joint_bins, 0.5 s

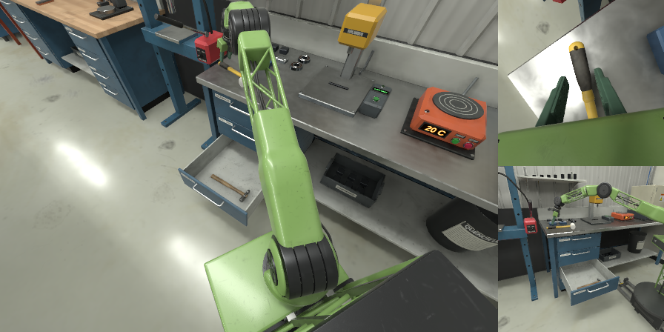R joints 14 64 45 12 51 -33, 1206 -246 650, 36 8 -93, 22 -97 0, 45. Torso joints 653. Base. Camera 7 163 1256, 54 -26 -80, -43 -90 0

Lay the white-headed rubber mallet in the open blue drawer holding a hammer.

127 143 111 127 129 130 110 128 128 128 128
